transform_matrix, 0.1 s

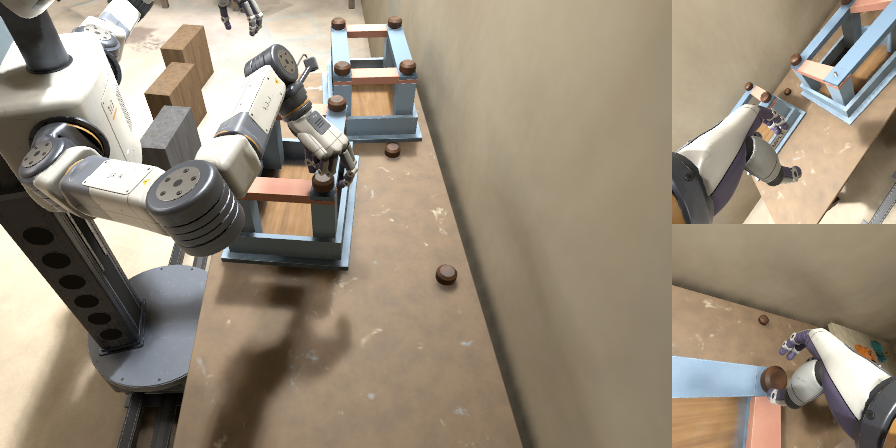R 526 -231 241, -2 -1 -100, 74 -68 -1, 57, tips 15 11 124, 24 82 125, 6 82 125, -10 41 61, -22 40 55. L 420 335 307, 0 0 -100, -80 60 0, 63, tips 15 -8 124, 24 -86 126, 6 -86 126, -10 -40 66, -21 -39 60. Camera 380 -898 821, 16 67 -73, 97 -24 -1
right matrix: 0.677 0.735 -0.022 0.526 0.736 -0.677 -0.006 -0.231 -0.019 -0.012 -1.000 0.241; gripper: 0.057; thumb: 0.015 0.011 0.124; index: 0.024 0.082 0.125; middle: 0.006 0.082 0.125; ring: -0.010 0.041 0.061; little: -0.022 0.040 0.055
left matrix: -0.604 -0.797 0.004 0.420 -0.797 0.604 -0.001 0.335 -0.002 -0.003 -1.000 0.307; gripper: 0.063; thumb: 0.015 -0.008 0.124; index: 0.024 -0.086 0.126; middle: 0.006 -0.086 0.126; ring: -0.010 -0.040 0.066; little: -0.021 -0.039 0.060

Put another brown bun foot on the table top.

right matrix: 0.635 0.773 -0.017 0.556 0.773 -0.635 -0.008 -0.249 -0.017 -0.008 -1.000 0.259; index: 0.024 0.083 0.125; middle: 0.007 0.082 0.125; ring: -0.010 0.039 0.064; little: -0.021 0.039 0.059
left matrix: -0.563 -0.827 0.004 0.420 -0.827 0.563 -0.001 0.356 -0.001 -0.004 -1.000 0.312; index: 0.024 -0.085 0.126; middle: 0.006 -0.085 0.126; little: -0.022 -0.039 0.060
